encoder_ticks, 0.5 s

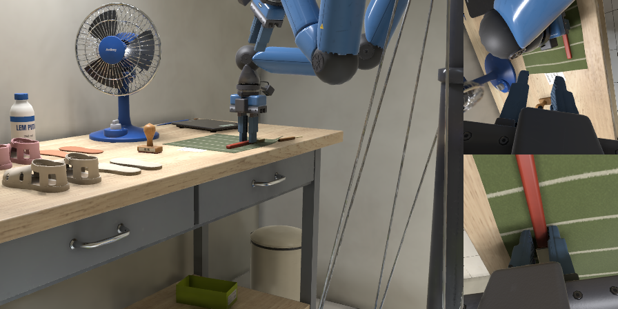R joints -24 15 78 0 -93 -67, 490 -36 871, 0 0 -100, 100 2 0, 21. L joints -28 1 142 0 -111 -92, 415 39 1137, 46 -25 -85, -74 42 -53, 30. Torso joints 794. Base. Camera -456 1414 1124, 56 -81 -17, -82 -57 1
1778,2217,2934,2046,992,1281,21,1732,2055,3669,2050,782,1005,30,794,0,0,2048

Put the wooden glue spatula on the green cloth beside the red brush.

1882,2132,3139,2052,874,1227,28,1732,2055,3669,2050,782,1005,30,794,0,0,2048
